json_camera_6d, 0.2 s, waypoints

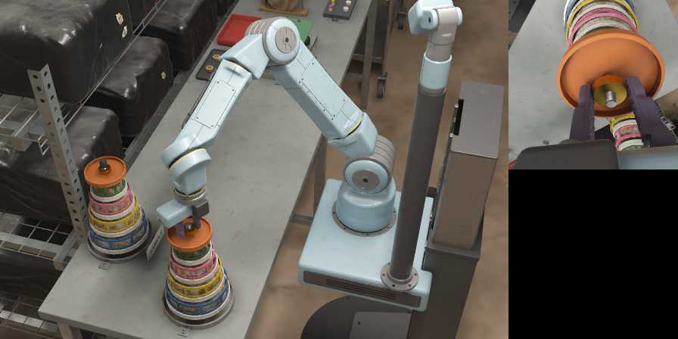R -131 120 1541, 3 73 68, -77 45 -45, 31. Base. Camera 1382, -3 -74 -68
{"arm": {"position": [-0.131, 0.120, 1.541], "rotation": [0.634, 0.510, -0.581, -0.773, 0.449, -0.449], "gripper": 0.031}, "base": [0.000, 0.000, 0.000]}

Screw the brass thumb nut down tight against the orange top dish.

{"arm": {"position": [-0.129, 0.123, 1.536], "rotation": [0.233, 0.652, -0.721, -0.972, 0.182, -0.149], "gripper": 0.026}, "base": [0.000, 0.000, 0.000]}
